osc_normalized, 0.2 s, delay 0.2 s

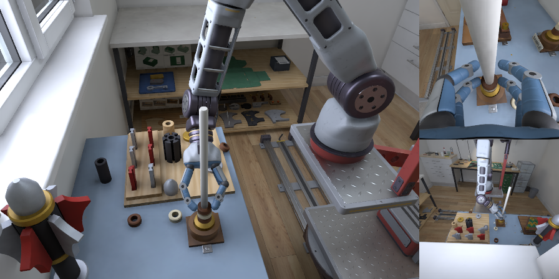R 726 164 115, 7 79 -61, 100 -10 -1, 31, tips 18 -24 147, 18 24 147, -18 24 147, -18 -24 147. Base. Camera 790 617 686, -13 -77 -63, -99 16 1

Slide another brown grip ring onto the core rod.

[-0.005, -0.031, 0.019, 0.000, 0.000, 0.000, 0.21, 0.000, -0.048, 0.000, 0.000, 0.046, 0.000, 0.000, 0.058, 0.000, 0.000, -0.064, 0.000, 0.000, 0.000, 0.000]
